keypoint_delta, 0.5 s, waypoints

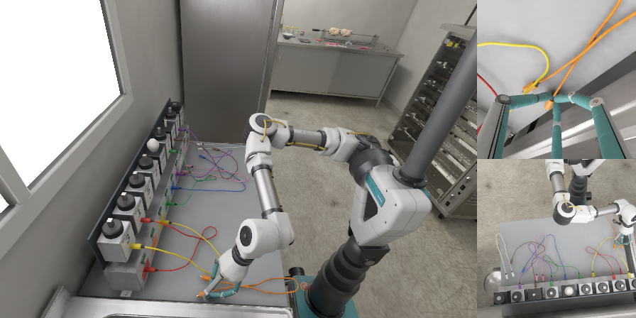R -13 766 315, -36 93 -9, 21 -1 -98, 3, tips 0 -16 198, 3 -1 198, -4 3 200. Base. Camera 781, 6 61 79, 100 -9 0

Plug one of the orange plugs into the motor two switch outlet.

R496455562497499511495499501t500505499i492498498m512492495 B500500500
